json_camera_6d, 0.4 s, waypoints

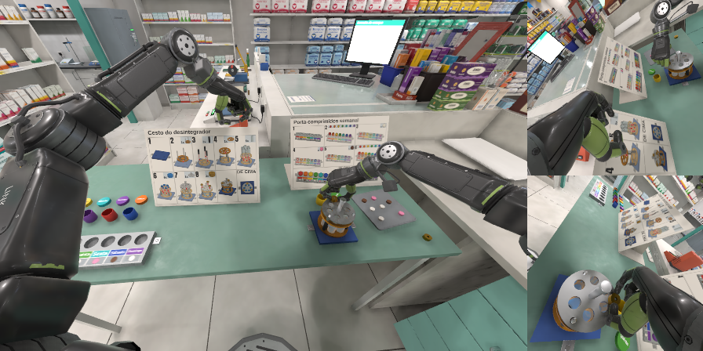R 243 83 610, 0 75 66, -96 -19 21, 9, tips 16 30 107, 20 63 108, 6 46 63, -10 43 56, -22 42 51. L -88 -162 550, 1 76 65, -87 32 -37, 16, tips 17 -25 107, 17 -69 108, 7 -44 74, -10 -41 66, -21 -39 60. Base. Camera 559, 0 -76 -66
{"right": {"position": [0.243, 0.083, 0.610], "rotation": [-0.279, 0.630, -0.724, -0.960, -0.186, 0.208], "gripper": 0.009, "thumb": [0.016, 0.030, 0.107], "index": [0.020, 0.063, 0.108], "middle": [0.006, 0.046, 0.063], "ring": [-0.010, 0.043, 0.056], "little": [-0.022, 0.042, 0.051]}, "left": {"position": [-0.088, -0.162, 0.550], "rotation": [0.489, 0.567, -0.663, -0.872, 0.322, -0.367], "gripper": 0.016, "thumb": [0.017, -0.025, 0.107], "index": [0.017, -0.069, 0.108], "middle": [0.007, -0.044, 0.074], "ring": [-0.010, -0.041, 0.066], "little": [-0.021, -0.039, 0.060]}, "base": [0.000, 0.000, 0.000]}

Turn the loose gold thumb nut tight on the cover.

{"right": {"position": [0.242, 0.084, 0.611], "rotation": [-0.281, 0.630, -0.724, -0.960, -0.186, 0.210], "gripper": 0.016, "thumb": [0.015, 0.024, 0.107], "index": [0.018, 0.068, 0.108], "middle": [0.006, 0.046, 0.063], "ring": [-0.011, 0.042, 0.056], "little": [-0.022, 0.042, 0.051]}, "left": {"position": [-0.088, -0.162, 0.550], "rotation": [0.489, 0.567, -0.663, -0.872, 0.322, -0.367], "gripper": 0.016, "thumb": [0.016, -0.025, 0.107], "index": [0.017, -0.068, 0.108], "middle": [0.007, -0.044, 0.073], "ring": [-0.010, -0.040, 0.066], "little": [-0.021, -0.039, 0.060]}, "base": [0.000, 0.000, 0.001]}
